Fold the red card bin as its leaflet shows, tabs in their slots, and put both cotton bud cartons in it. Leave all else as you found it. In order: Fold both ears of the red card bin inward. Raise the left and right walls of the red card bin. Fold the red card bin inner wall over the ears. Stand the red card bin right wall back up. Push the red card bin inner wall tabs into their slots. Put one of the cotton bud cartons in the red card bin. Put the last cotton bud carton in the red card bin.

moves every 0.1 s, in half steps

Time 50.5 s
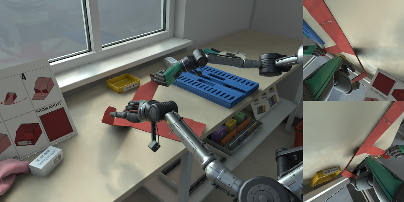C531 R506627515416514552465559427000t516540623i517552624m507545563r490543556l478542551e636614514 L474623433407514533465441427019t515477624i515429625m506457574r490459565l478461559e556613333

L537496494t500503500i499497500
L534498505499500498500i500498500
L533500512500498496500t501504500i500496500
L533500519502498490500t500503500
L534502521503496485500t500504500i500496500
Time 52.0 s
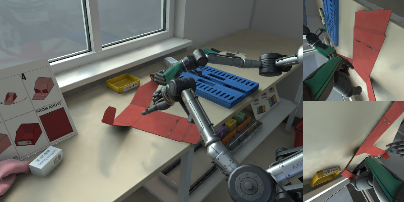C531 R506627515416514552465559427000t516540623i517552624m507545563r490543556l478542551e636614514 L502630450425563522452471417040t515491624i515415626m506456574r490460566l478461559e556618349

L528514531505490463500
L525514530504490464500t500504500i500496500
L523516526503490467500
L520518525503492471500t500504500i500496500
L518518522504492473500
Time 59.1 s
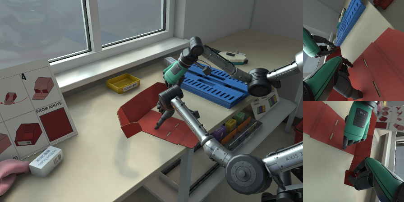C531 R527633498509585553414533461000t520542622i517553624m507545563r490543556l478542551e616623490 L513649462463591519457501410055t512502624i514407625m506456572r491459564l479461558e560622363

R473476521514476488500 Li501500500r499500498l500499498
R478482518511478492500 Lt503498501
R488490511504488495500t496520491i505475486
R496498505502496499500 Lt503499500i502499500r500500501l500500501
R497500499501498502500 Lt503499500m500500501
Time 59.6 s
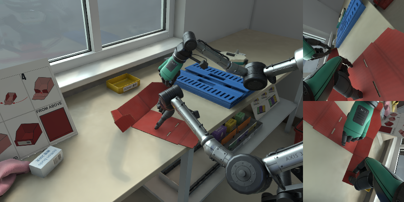C531 R524630501507581559422541453000t519542623i517553624m507545563r490543556l478542551e611617492 L513649462463591519457501410055t512502624i513407625m506456571r490459563l479460557e560622363

hold
Rt498511495i503485493 Lr500500501
Rt500501500i500499500
Rt500499500i499501500 Lm500500501l501500501
Rt499499500i498501500
Rt500498499i500501499
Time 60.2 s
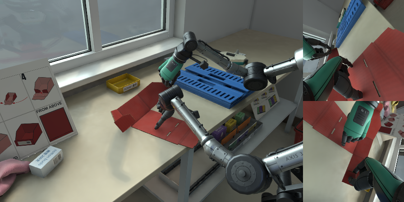C531 R524630501506581559422540452000t519540623i516556625m507545563r490543556l478542551e611617492 L513649462463591519457501410055t512502624i514407625m506456573r490459564l479460558e560622363

Rt500498500i500502500 Li501498500
Rt499490501i499509500m500500502r500499502l500499501
Rt497485501i498513500m500500504r500498506l501498505
Rt497488501i499511500m500499504r500499504l500499503
Rm500499507r500497504l501499506
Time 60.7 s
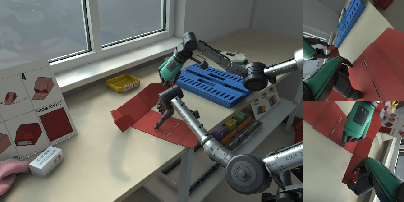C531 R524630501506581559422540452015t517526624i515567625m507544567r490541560l478540555e611617492 L513649462463591519457501410055t512502624i513406625m506456573r490459564l479460558e560622363

Rt499498501m500500504r500498504l500499504
Rm500500502
R501498502t499499500m500500502l500500502 L501506497r500500501
R501492502i499501501r500500502l501500501 L503496494i502499500m500500501
R501486502t499499500 L504484491i501501500r500500502l500501501
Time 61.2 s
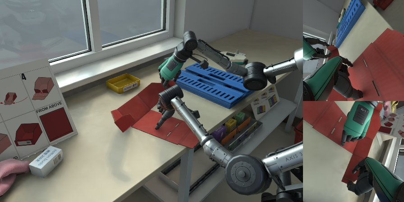C531 R524629502506581559422541452019t515524624i515571626m507544572r490539565l479539559e611617492 L514649461463591518457501410055t514501624i515405625m506456573r490459565l479460559e560622362

R503484501t500499500i500501500m499500502r500501501 L503474489t502489501i501512501r500501500
R503484501r500501501 L502468490t501477500i501523500m500500497r500500497l500500498
R503486501 L502470490t501500500i500501500m500500501r500500501l500500501
R503486501t500499500m500500501 L501472493t500502499i500496499r500500501l500500501
R501488502 L501474493
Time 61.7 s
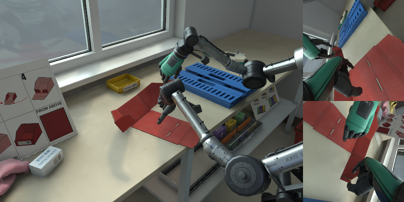C531 R524625502506581559422540452020t515523624i515571625m506544574r490540566l479539559e610616492 L514642459463591518457501410042t515493625i515414626m506456574r490460566l478461559e559621361

R501488502i500501500 L501474493t500499500i500501500
R500488500 L499474494t500498500i500502500
R500488500t500499500 L499476494t500499500i500501500
R501490502 L499476494t500493500i500507500m500500499l501500499
R501490502t500499500 L497476495t500499500i500502500m500500499l501500500
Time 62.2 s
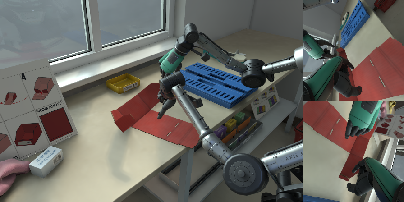C531 R524622502506581559422540452021t515522624i516572625m506543574r490540566l479539559e609614493 L514634457463591518457501410037t515489625i515418625m506456574r490460566l479461559e557619360

R501490502 L496474497t500496500i500503500m499500500
R500492500t500499500i499501500 L496476497t500495500i500506500m500500499
R500494500 L496478497t499500500i500502500m500500501
R498494501t500499500 L495478498t500497500i500503500
R498494501498498501500i500501500 L492478498t500494499i500507499m500500499r500500499l500500499
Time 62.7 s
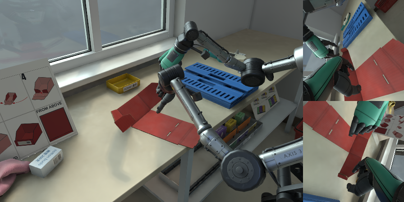C531 R524620502506581559422540452022t515521624i515573625m506543574r490540566l479539559e608613493 L512628456463591518457501410032t515486625i515422625m506456574r490460566l479461559e555616360

R496494500497494504500t500499500 L486478496501502502500t500499500i500501500m501500500r500500501l500499500
R490496498496490509500 L476476493504504503500t500499500m500500501r500500501l500500501
R483496498491484514500t500499500i500501500 L466476491505506504500m500500501r500500501l500500501
R478494498490480515500 L456476489505508504500
R477494499489476517500t500499500i500501500 L449476489506510506500
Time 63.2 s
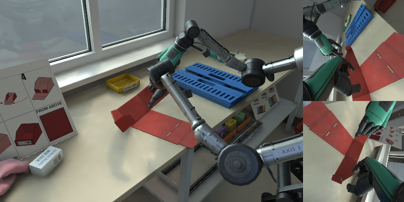C531 R519619502490584553426529440024t515520624i515574625m506543574r490540566l479539559e609614493 L504622454462589523452502412029t515484624i515423625m506456575r490460567l479461560e553612361

R474496498488472520500 L443476487506510508500
R472498499486472521500i500501500 L440478485506510508500i500501500
R470498500484472522500 L437478484506512508500
R470498500486472521500t501499500 L437480484507512505500
R471498502488474520500 L437484484506510506500
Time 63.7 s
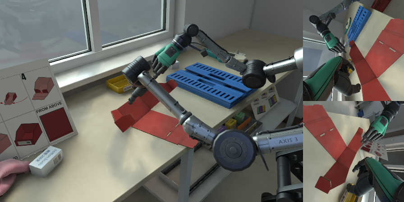C531 R510618501462585536441507420025t515519624i515575625m506543574r490540566l479539559e611616494 L487616451460585533443504418029t515484624i515424625m506456574r490460567l479461560e549603365

R473498505489476517500t500499500i500501500 L439486483506508506500t500499500
R477498508490480515500t500499500 L441488484506506506500
R481498510492486511500t500499500 L446492483503506505500
R487500514495492507500 L451496485
R492508515497496504500 L461504487501500502500
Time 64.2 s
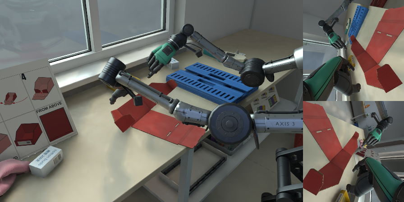C531 R505618503449583524452496412027t515518624i515576625m506543574r490540566l479539559e610614494 L472614447458583538438505422028t515483624i515424625m506456574r490460567l479461560e546590372

R497520520 L474518489
R498526522 L479526491
R499528523 L480528492
R500518516 L491520496e505442536
R501508506 Le503468519
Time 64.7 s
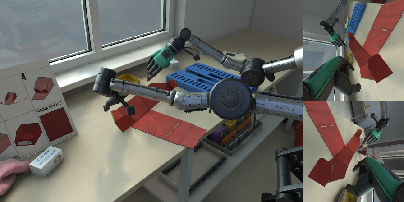C531 R504624508449583523452495412027t515518624i515576625m506543574r490540566l479539559e610614495 L467620445458582538438505421028t515483624i515424625m506456574r490460567l479461560e547578379

hold
hold
hold
hold
hold
L501498502
